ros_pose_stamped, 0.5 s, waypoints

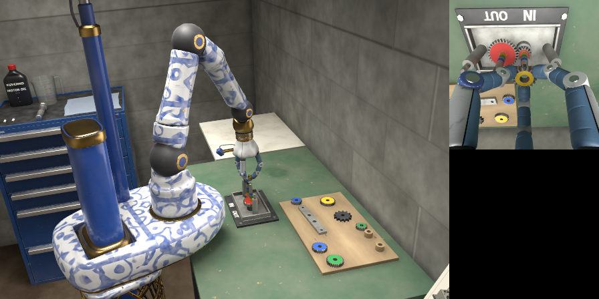R 378 88 126, 4 1 -100, 75 66 3, 23, tips 0 -19 146, 17 10 146, -16 9 146. Base. Camera -353 -1115 891, 43 80 -42, 86 -50 -7
pose: {position: {x: 0.3781, y: 0.0882, z: 0.1263}, orientation: {x: 0.411, y: 0.911, z: 0.012, w: 0.015}}
gripper: {position: 0.0226}
thumb: {thumb_x: 0.0000, thumb_y: -0.0191, thumb_z: 0.1461}
index: {index_x: 0.0172, index_y: 0.0100, index_z: 0.1458}
middle: {middle_x: -0.0163, middle_y: 0.0095, middle_z: 0.1456}
base: {forward: 0.0000, left: 0.0000, turn_left: 0.000}

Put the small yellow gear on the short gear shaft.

pose: {position: {x: 0.3779, y: 0.0896, z: 0.1146}, orientation: {x: 0.409, y: 0.912, z: 0.006, w: 0.003}}
gripper: {position: 0.0076}
thumb: {thumb_x: 0.0000, thumb_y: -0.0047, thumb_z: 0.1395}
index: {index_x: -0.0001, index_y: -0.0015, index_z: 0.1358}
middle: {middle_x: 0.0006, middle_y: 0.0001, middle_z: 0.1364}
base: {forward: -0.0001, left: 0.0000, turn_left: 0.000}
